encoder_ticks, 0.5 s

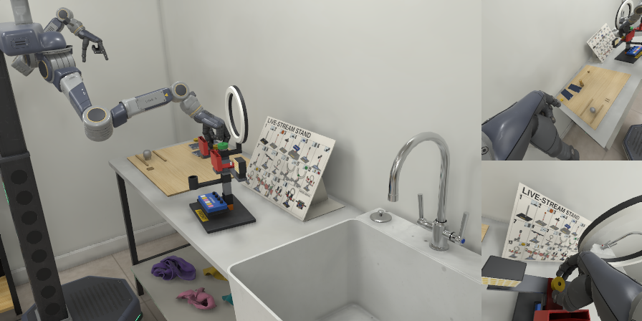R joints 75 58 -75 80 33 -67 36, 527 -501 241, 0 -1 -100, 82 -57 1, 26, tips 15 27 124, 23 68 125, 7 68 125, -10 40 66, -21 39 60. L joints 92 80 -49 110 108 -96 0, 347 330 495, -8 -16 -98, -91 42 0, 62, tips 15 5 124, 15 -99 126, 6 -44 74, -10 -40 66, -21 -40 59. Torso joints 743. Base. Camera -224 -2049 828, 45 82 -36, 86 -50 -8
2898,2705,1195,2961,2428,1291,2463,26,15,27,124,23,68,125,7,68,125,-10,40,66,-21,39,60,3095,2953,1494,3296,3274,953,2045,62,15,5,124,15,-99,126,6,-44,74,-10,-40,66,-21,-40,59,743,0,0,2048

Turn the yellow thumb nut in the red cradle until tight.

2732,2706,1258,2880,2240,1032,2918,8,16,37,122,23,64,124,7,63,124,-10,40,62,-20,39,56,3094,2954,1493,3294,3273,953,2045,61,15,5,124,15,-99,126,6,-43,73,-10,-40,66,-21,-40,59,743,0,0,2048
